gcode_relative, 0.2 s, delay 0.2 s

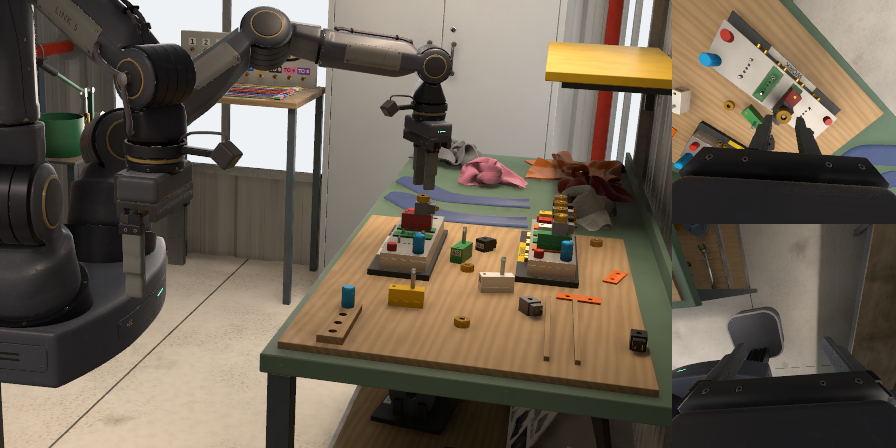R 296 -315 204, 0 0 -100, -8 -100 0, 110. L 572 470 152, 0 0 -100, -50 87 0, 33. Base. Camera 626 -1330 562, -12 96 -27, 99 13 4

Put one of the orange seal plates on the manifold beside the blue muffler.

T2 G91 G1 X0.2 Y0.2 Z0.3
